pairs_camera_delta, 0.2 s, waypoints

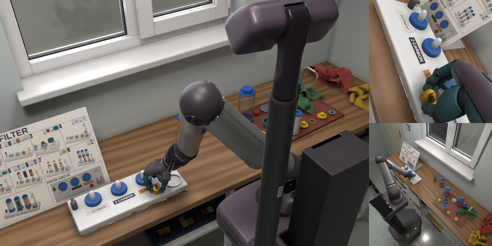R -97 229 1379, 4 80 60, -93 -19 31, 17, tips 13 30 124, 24 61 125, 6 64 125, -10 42 56, -22 42 51. Base. Camera 1868, -4 -79 -61

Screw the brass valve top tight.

position x=+1 y=-2 z=+0 rotation rx=+1.2 ry=+13.7 rz=+10.2 grip=-15 thumb thumb_x=+8 thumb_y=+32 thumb_z=-14 index index_x=-3 index_y=-16 index_z=-6 middle middle_x=+0 middle_y=-16 middle_z=-8 ring ring_x=+1 ring_y=-1 ring_z=+1 little little_x=+0 little_y=+0 little_z=+0 | base forward=+0 left=+0 turn_left=+0.0
